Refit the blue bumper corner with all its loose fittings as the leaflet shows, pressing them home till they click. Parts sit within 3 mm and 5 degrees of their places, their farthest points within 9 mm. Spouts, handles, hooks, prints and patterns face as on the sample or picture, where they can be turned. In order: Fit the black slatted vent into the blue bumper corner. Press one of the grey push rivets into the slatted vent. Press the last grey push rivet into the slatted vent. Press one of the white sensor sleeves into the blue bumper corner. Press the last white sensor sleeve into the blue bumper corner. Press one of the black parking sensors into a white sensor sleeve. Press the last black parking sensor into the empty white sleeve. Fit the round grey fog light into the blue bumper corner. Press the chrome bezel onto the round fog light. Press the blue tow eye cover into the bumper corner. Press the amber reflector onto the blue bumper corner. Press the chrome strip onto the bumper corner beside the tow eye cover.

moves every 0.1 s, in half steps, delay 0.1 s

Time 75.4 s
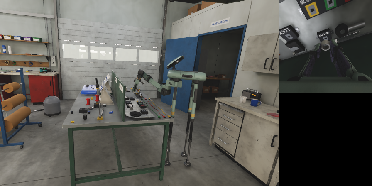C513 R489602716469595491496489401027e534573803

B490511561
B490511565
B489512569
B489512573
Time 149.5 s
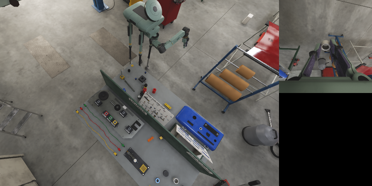C567 R672827567530595489557491582027e582803531

hold
hold
hold
hold
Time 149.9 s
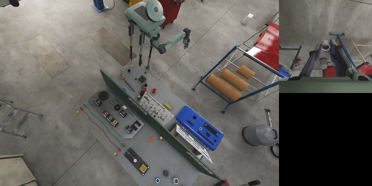C567 R673827563530595488558491581027e582803529

hold
hold
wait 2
B503502498
B507504496
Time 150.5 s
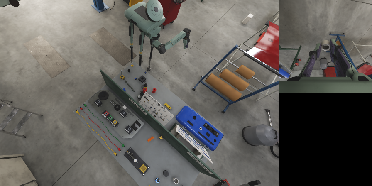C567 R673827563530595488558492581027e582803529

B512507494
B516509492
B521512490
B525514488
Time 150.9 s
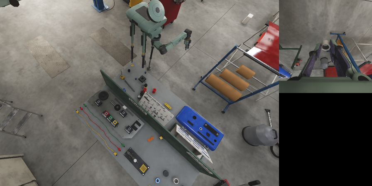C567 R677827559530595488560491580027e585803526

B528516486
B532517484
B535519482
B539522480
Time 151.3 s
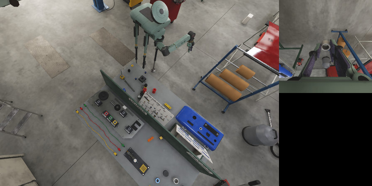C567 R687827548529595486563491577027e593803520

B543524478
B546525477
B549526475
B552528474
